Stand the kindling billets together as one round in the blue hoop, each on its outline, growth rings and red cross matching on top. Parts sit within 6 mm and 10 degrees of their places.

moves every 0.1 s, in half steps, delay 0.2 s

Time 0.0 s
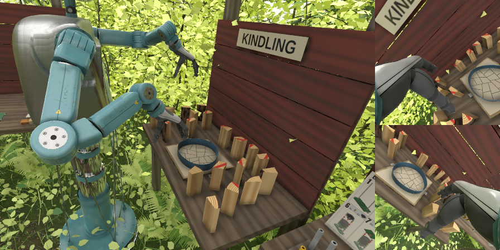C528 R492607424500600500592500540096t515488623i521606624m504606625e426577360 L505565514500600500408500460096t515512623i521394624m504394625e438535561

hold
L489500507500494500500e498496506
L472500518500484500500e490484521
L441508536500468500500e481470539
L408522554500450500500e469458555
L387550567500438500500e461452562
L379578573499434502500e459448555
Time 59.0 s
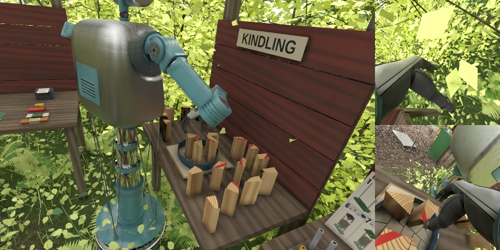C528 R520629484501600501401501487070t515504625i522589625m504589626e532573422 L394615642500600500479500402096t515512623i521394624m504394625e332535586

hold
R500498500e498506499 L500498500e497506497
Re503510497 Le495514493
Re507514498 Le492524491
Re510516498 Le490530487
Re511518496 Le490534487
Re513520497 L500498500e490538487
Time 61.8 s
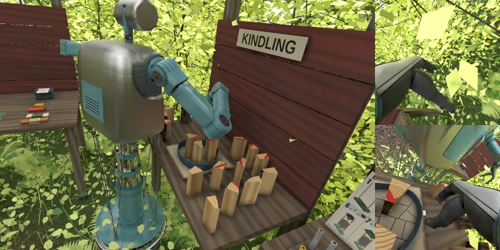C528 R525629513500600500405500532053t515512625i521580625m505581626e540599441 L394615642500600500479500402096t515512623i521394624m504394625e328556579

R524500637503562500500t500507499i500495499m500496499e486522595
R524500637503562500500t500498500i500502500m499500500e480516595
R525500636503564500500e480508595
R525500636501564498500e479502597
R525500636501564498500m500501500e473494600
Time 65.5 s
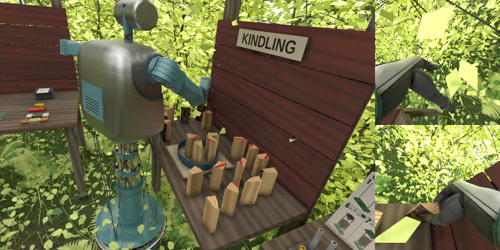C528 R541640606499600500524500597035t515522625i522572626m504571625e522593513 L394615642500600500479500402096t515512623i521394624m504394625e328556579

R500470500t502518496i499486497
R501436498
R501402493500498500500
R502380473500490500500
R504372446500480500500
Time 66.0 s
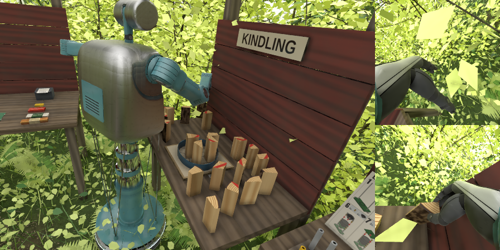C528 R542631606500600500524500597033t516523624i521571625m503570625e523592512 L394615642500600500479500402096t515512623i521394624m504394625e328556579

R508384413500468500500e570482444
R508406387500458500500e578484422
R508440371497452500500
R508472369497450500500
R510494370499450502500
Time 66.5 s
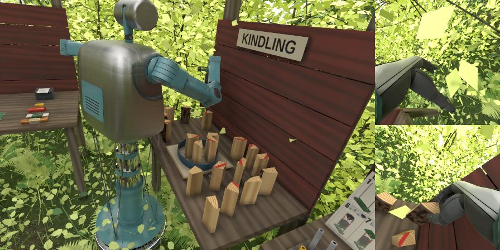C528 R543602586501600501499499600033t516522624i521571625m503570625e538588501 L394615642500600500479500402096t515512623i521394624m504394625e328556579

R510500370499450502500
R511502368499450502500
R510502370499450502500
R510502370497450500500
R510500370497450500500e517480399
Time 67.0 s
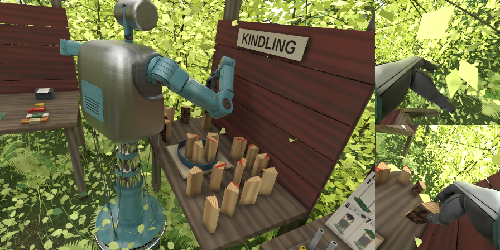C528 R546600548501600501451499587033t516522624i521571625m503570625e548591471 L394615642500600500479500402096t515512623i521394624m504394625e328556579

R510500370499450502500e516466391
R511500368499450502500e510452388
R510502370499450502500e503440388
R510502370499452502500e495434391
R510502373499452502500t500519496m501495499e487434400
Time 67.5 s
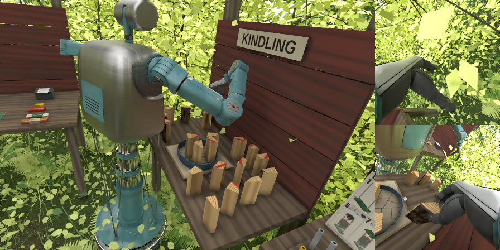C528 R548600514501600501418500557033t516522624i521571625m503570625e551581442 L394615642500600500479500402096t515512623i521394624m504394625e328556579

R510502378499454502500e483414408
R507502399497462500500e482408425
R504500430497474500500e486420452
R504500461499484502500e491448474
R503502484e496480492
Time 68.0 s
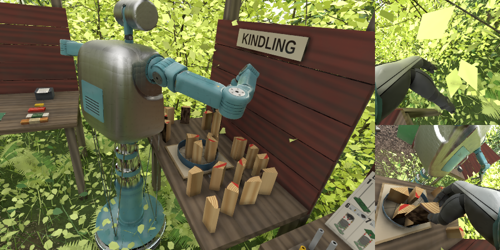C528 R550601486501600501403501524033t515523625i521571626m504570626e547560420 L394615642500600500479500402096t515512623i521394624m504394625e328556579

hold
hold
hold
hold
hold
hold
